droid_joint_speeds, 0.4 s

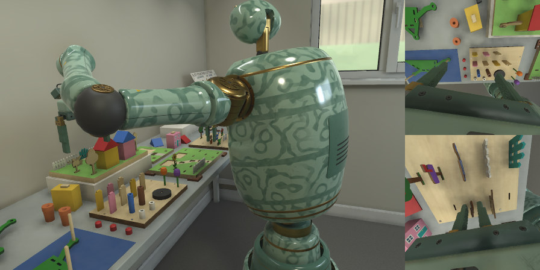R joints 101 51 -102 98 115 -92 -31, 526 -278 25, 0 0 -100, -97 -26 0, 22. L joints 131 84 -100 113 149 -134 79, 404 439 207, 0 0 -100, 0 -100 0, 110. Torso joints 244. Base. Camera -338 862 420, 61 -75 -25, -79 -62 -5

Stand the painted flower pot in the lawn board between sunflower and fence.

[-0.01, 0.00, 0.00, -0.01, -0.01, 0.01, -0.01, 0.80, 0.00, 0.00, 0.00, 0.00, 0.00, 0.00, 0.00, 0.00, 0.000, 0.000, 0.000, 0.000]
